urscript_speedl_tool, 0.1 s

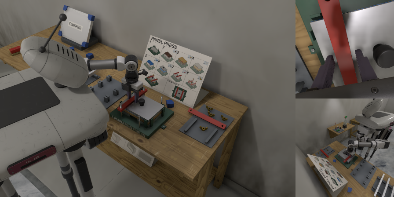R -85 945 1118, 0 100 -1, 78 -1 -63, 39. Base. Camera 1029, 0 65 76, 100 1 0

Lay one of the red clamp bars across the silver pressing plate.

speedl(in_tool([-0.002, 0.005, -0.060, 0.00, 0.00, 0.00]), a=5)
rq_move(163)
set_base([0.000, 0.000, 0.00])
